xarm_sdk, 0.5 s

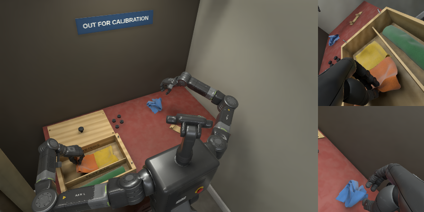R 583 -280 1103, 13 3 -99, 96 25 14, 22, tips 15 28 124, 23 65 125, 6 65 125, -10 40 66, -21 39 59. L 410 385 932, 0 -1 -100, -1 100 -1, 1, tips 14 -34 126, 25 -50 125, 4 -51 126, -10 -43 56, -22 -41 51. Base. Camera -318 369 2026, 59 -41 -69, -49 -87 9
right.set_servo_cartesian([582.5, -280.3, 1102.8, 172.1, 0.2, 104.8])
right.set_gripper_position(199)
right.move_thumb(14.9, 28.0, 124.4)
right.move_index(23.3, 65.5, 125.0)
right.move_middle(6.2, 65.4, 125.4)
right.move_ring(-9.8, 40.4, 66.3)
right.move_little(-21.4, 39.1, 59.4)
left.set_servo_cartesian([409.5, 385.4, 931.6, -179.7, -0.2, -179.6])
left.set_gripper_position(9)
left.move_thumb(14.1, -34.3, 125.8)
left.move_index(25.4, -49.5, 125.5)
left.move_middle(4.3, -51.0, 126.3)
left.move_ring(-10.3, -43.2, 56.1)
left.move_little(-21.8, -41.5, 51.0)
base.move(0.0, 0.0, 0.0)

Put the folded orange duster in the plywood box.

right.set_servo_cartesian([582.5, -280.4, 1102.7, 172.1, 0.2, 104.8])
right.set_gripper_position(198)
right.move_thumb(14.8, 27.3, 124.1)
right.move_index(23.3, 65.5, 124.9)
right.move_middle(6.1, 65.3, 125.4)
right.move_ring(-9.8, 40.6, 65.9)
right.move_little(-21.3, 39.2, 59.2)
left.set_servo_cartesian([409.8, 396.4, 923.2, -179.7, -0.2, -179.6])
left.set_gripper_position(0)
left.move_thumb(16.5, -58.7, 117.2)
left.move_index(20.8, -38.6, 120.8)
left.move_middle(4.9, -40.2, 120.6)
left.move_ring(-10.4, -43.5, 56.0)
left.move_little(-21.1, -40.6, 51.6)
base.move(0.1, -0.1, 0.0)
